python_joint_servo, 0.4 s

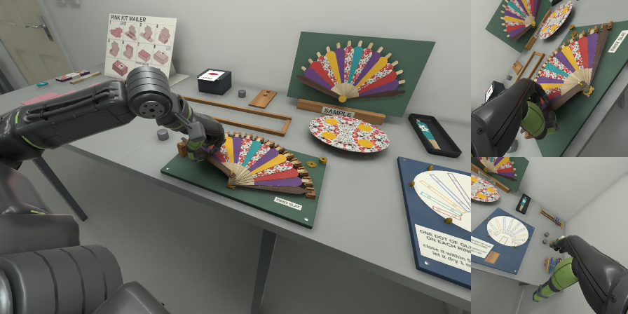R joints 143 63 -97 85 97 -98 22, 439 -385 1163, 0 0 -100, 100 0 0, 96, tips 15 -12 123, 21 106 124, 4 106 125, -13 107 122, -28 104 102. L joints 131 90 -112 132 79 -75 30, 382 342 914, 2 11 -99, -98 20 1, 8, tips 18 -28 107, 18 -58 109, 6 -43 69, -10 -41 62, -22 -40 56. Torso joints 272. Base. Head 35 40. Camera 90 49 1251, 63 44 -64, 58 -82 0
right.servo_j([2.496, 1.094, -1.695, 1.483, 1.689, -1.707, 0.389])
right.gripper.move(0.096)
right.move_thumb(0.015, -0.012, 0.123)
right.move_index(0.021, 0.106, 0.124)
right.move_middle(0.004, 0.106, 0.125)
right.move_ring(-0.013, 0.107, 0.122)
right.move_little(-0.028, 0.104, 0.102)
left.servo_j([2.280, 1.565, -1.957, 2.300, 1.372, -1.311, 0.532])
left.gripper.move(0.008)
left.move_thumb(0.018, -0.028, 0.107)
left.move_index(0.018, -0.058, 0.109)
left.move_middle(0.006, -0.043, 0.069)
left.move_ring(-0.010, -0.041, 0.062)
left.move_little(-0.022, -0.040, 0.056)
torso.move(0.272)
base.move(0.000, 0.000, 0.000)
head.move(0.616, 0.693)

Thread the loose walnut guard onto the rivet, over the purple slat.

left.servo_j([2.275, 1.588, -1.952, 2.285, 1.406, -1.288, 0.524])
left.gripper.move(0.005)
left.move_thumb(0.018, -0.029, 0.105)
left.move_index(0.019, -0.056, 0.106)
left.move_little(-0.021, -0.040, 0.056)
